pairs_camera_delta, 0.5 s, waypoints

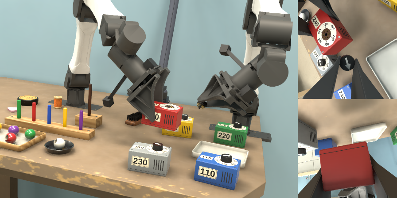R 15 40 895, 67 74 -8, 33 -21 92, 60. L 139 4 869, -70 63 33, 70 53 48, 23. Camera 348, 9 -97 -23

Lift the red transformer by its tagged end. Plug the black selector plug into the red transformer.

R: position x=+0 y=+0 z=+0 rotation rx=+0.0 ry=-0.1 rz=-0.1 grip=-10 | L: position x=-19 y=-16 z=-6 rotation rx=+13.8 ry=-11.5 rz=-10.3 grip=-10
